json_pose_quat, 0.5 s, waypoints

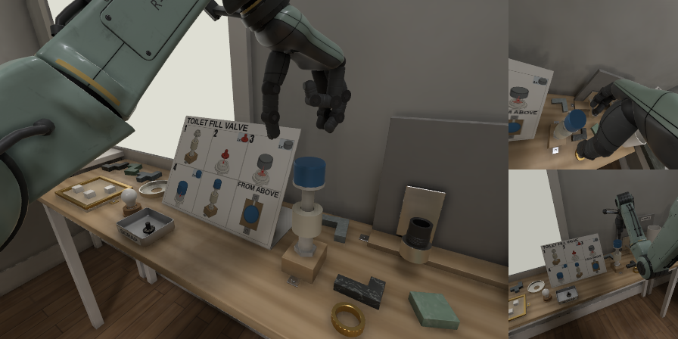R 644 13 322, 0 0 -100, 93 -37 0, 80, tips 20 7 149, 30 105 150, 8 106 150, -13 48 79. Base. Camera 298 -230 416, 64 67 -38, 71 -70 -4
{"arm": {"position": [0.644, 0.013, 0.322], "rotation": [0.001, 0.829, 0.559, 0.002], "gripper": 0.080, "thumb": [0.020, 0.007, 0.149], "index": [0.030, 0.105, 0.150], "middle": [0.008, 0.106, 0.150], "ring": [-0.013, 0.048, 0.079]}, "base": [0.000, 0.000, 0.000]}

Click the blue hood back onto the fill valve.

{"done": true}
